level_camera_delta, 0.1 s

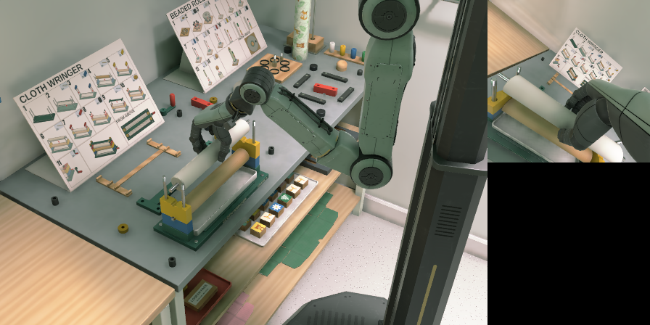R -83 942 1246, 0 100 0, -84 0 55, 36, tips 20 29 148, 30 84 150, 8 84 150, -13 51 67. Base. Camera 1119, 0 62 79, 100 0 0

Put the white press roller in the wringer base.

R499519500500500500485t503533489i498483496m499483494r500500500 B500500500
